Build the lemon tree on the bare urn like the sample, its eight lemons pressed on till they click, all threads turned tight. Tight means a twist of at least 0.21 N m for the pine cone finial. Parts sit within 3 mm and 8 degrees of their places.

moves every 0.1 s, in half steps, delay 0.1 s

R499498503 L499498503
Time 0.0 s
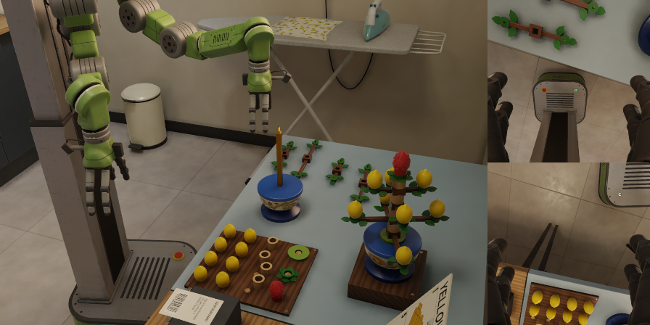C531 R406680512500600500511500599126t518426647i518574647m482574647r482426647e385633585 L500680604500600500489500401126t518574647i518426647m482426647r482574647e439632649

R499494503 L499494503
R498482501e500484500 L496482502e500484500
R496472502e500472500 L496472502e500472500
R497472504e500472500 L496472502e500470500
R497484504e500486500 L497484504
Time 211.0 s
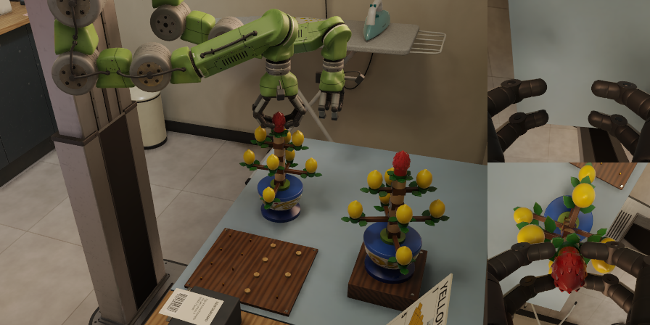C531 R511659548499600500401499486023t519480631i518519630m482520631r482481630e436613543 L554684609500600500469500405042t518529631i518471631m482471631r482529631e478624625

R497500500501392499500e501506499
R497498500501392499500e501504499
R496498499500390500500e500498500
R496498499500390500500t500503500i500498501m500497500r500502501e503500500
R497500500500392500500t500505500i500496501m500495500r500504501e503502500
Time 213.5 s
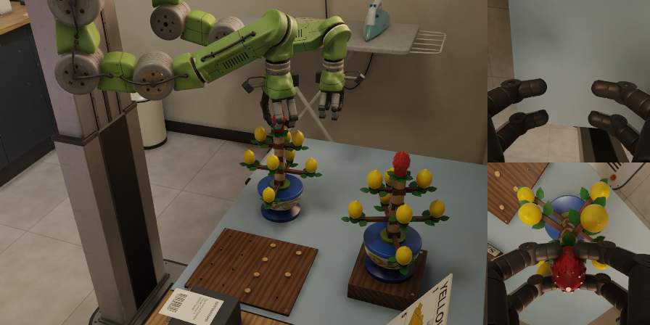C531 R511659549500600500477500597009t519487630i518512630m482512630r482488630e437619544 L554684609500600500469500405042t518529631i518471631m482471631r482529631e478623625

R497498497500610500500e501498501
R497498497500608500500m500494497e501500499
R497498497500608500500e501500499
R497496497500610500500e501500501
R496498499500610500500e501500501
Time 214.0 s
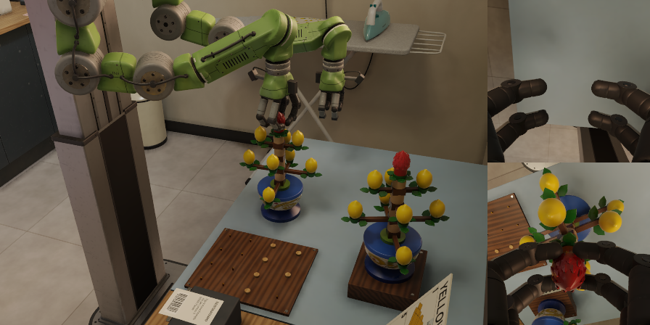C531 R511659548500600500571500570009t519487630i518512631m482512630r482488630e437619544 L554684609500600500469500405042t518529631i518471631m482471631r482529631e478624625

R496498499500608500500e501500501
R496496499500608500500e501498499
R496496499500610500500e500498500
R496498499500608497500
R496498499500608497500
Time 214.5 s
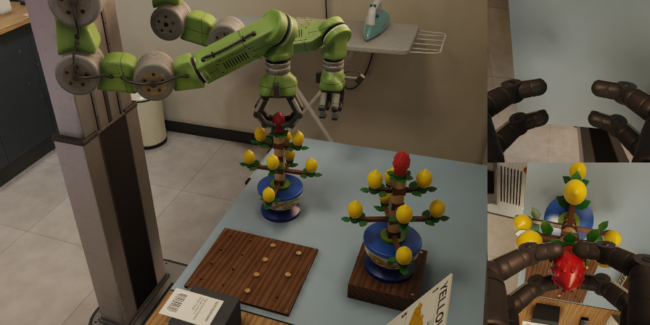C531 R511660548500600500597500476009t519487630i518512631m482512630r482488631e437619544 L554684609500600500469500405042t518529631i518471631m482471631r482529631e478624625

R497496500500602500500
R497496500500564500500
R497496500500522500500e501496499 Le503502500
Rm500495498r500505497
Rt499501499i500496497m500496498
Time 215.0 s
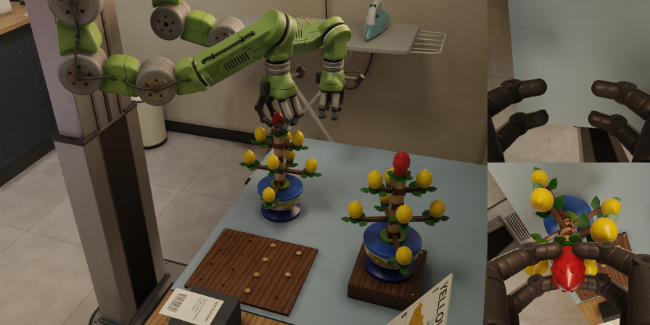C531 R511660548500600500567500426009t519487630i518512631m482512630r482488631e438622544 L554684609500600500469500405042t518529631i518471631m482471631r482529631e478624625

Rt500501499i500497498m500497498r500503498
R497498500t500501500i500499500m500499500r500501500
Rt501500500i500501500m500501500r500499500
Rt500499500
Rt500498500i500502500m500502500r500498500
Rt500497500i500502500m500502500r500498500
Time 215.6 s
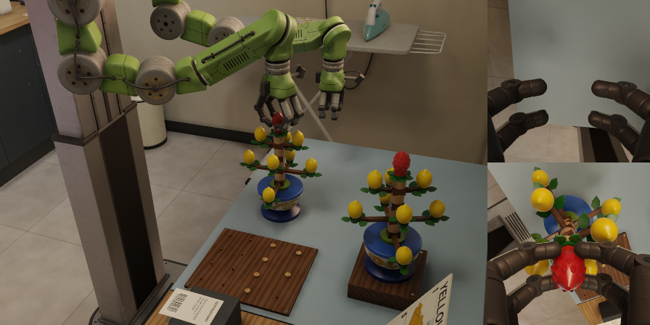C531 R511659548500600500568500426011t519486631i518513631m482514631r482486631e438622544 L554684609500600500469500405042t518529631i518471631m482471631r482529631e478624625

Rt500494500i500507500m500506500r500494500
Rt500496500i500507499m500506499r500494499
Rr500495499
Ri500501500m500501500r500499500
R496500499500492500500
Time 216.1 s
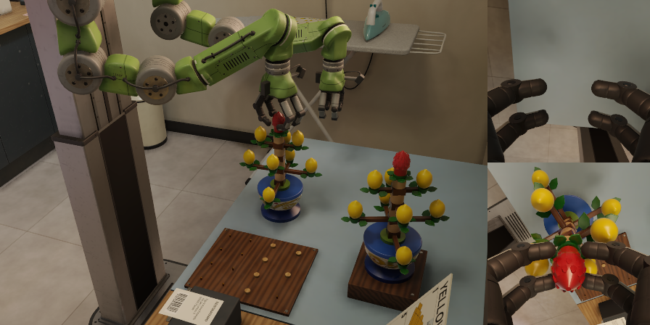C531 R511659548500600500568500426024t519480631i518520630m482520630r482480630e438622544 L554684609500600500469500405042t518529631i518471631m482471631r482529631e478624625

R496500499500456500500
R497500500500414500500
R497498500500396500500
R497498500500392500500
R499498499501392499500
